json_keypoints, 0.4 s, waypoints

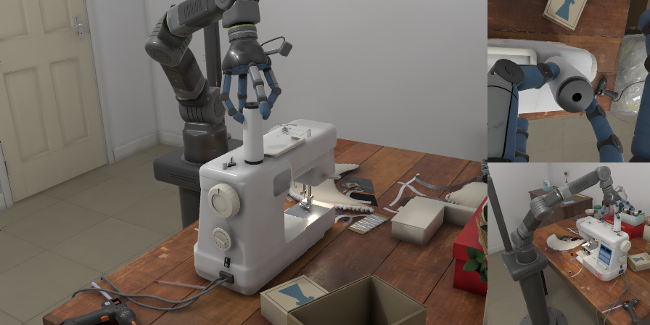R 489 -396 391, 28 -24 -93, -64 -77 1, 33, tips 0 -24 146, 90 0 145, 1 26 146, -90 0 145. Camera 1131 -1306 718, -55 75 -36, 81 58 -5
{"arm": {"points": [456.1, -367.2, 502.3, 506.4, -375.9, 390.5, 472.1, -416.8, 391.0], "thumb": [0.0, -23.7, 146.0], "index": [90.0, 0.0, 144.8], "middle": [1.0, 25.6, 146.0], "ring": [-90.0, 0.0, 144.8]}}

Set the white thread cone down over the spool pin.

{"arm": {"points": [456.3, -367.2, 501.6, 507.9, -374.3, 389.7, 470.8, -418.5, 390.3], "thumb": [0.0, -26.4, 146.3], "index": [91.0, 0.0, 144.8], "middle": [1.6, 28.4, 146.5], "ring": [-91.0, 0.0, 144.8]}}
